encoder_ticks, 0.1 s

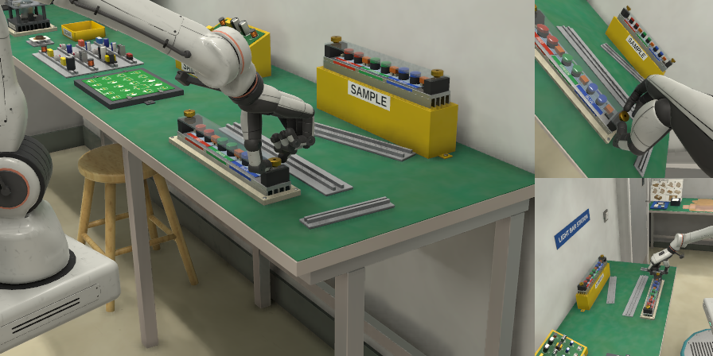R joints 40 -8 128 34 43 -89, 484 -215 60, 6 -5 -100, 99 9 6, 14, tips 24 41 154, 24 92 157, 9 62 105, -14 58 94, -30 55 84. Torso joints 334. Base. Camera -588 -1281 688, 64 66 -39, 71 -71 -3
2507,1952,3501,2434,2543,1037,14,24,41,154,24,92,157,9,62,105,-14,58,94,-30,55,84,334,0,0,2048

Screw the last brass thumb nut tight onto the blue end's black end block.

2540,2012,3441,2417,2698,821,14,24,42,154,24,92,156,9,62,105,-14,57,94,-30,56,84,334,0,0,2048
